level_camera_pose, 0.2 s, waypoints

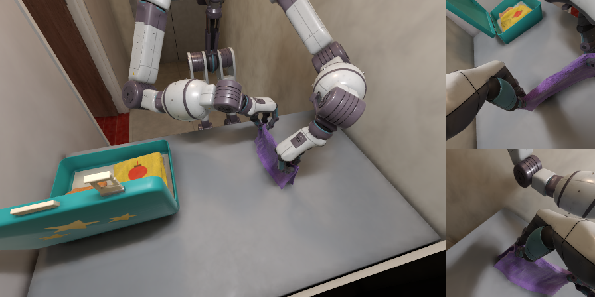R 175 562 606, 25 96 8, 91 -27 30, 0, tips 21 43 154, 31 61 154, 5 61 154. L 239 563 410, 24 97 8, 92 -26 31, 0, tips 21 -45 155, 29 -64 155, 6 -63 154. Base. Camera 690, 1 76 65, 100 -2 0
R544641402525596508591473530000t500500500i500500500m500500500 L560641352524597508592474531000t500500500i500500500m500500500 B500500500

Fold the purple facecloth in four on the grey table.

R544638402530595510590468530000t504530489i498483492m501493497 L559638352529595510590469530001t504468488i499520492m501507496
